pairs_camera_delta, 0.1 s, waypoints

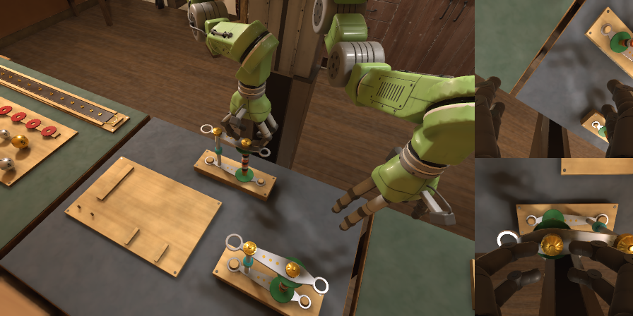R 30 -52 701, -1 64 77, -90 -34 27, 32, tips 18 -24 131, 18 24 131, -18 24 130, -18 -24 131. L 273 104 514, -1 63 77, -99 12 -11, 126, tips 18 74 147, 18 -74 147, -18 -74 147, -18 74 147. Base. Camera 1540, 1 -64 -77

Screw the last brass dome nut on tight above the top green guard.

R: position x=-12 y=+1 z=+4 rotation rx=+0.6 ry=-26.2 rz=-31.8 grip=-1 thumb thumb_x=+0 thumb_y=+2 thumb_z=+0 index index_x=+0 index_y=-2 index_z=+0 middle middle_x=+0 middle_y=-1 middle_z=+0 ring ring_x=+0 ring_y=+1 ring_z=+0 | L: position x=+0 y=-1 z=+0 rotation rx=+0.0 ry=+0.0 rz=+0.0 | base forward=-1 left=+0 turn_left=+0.0
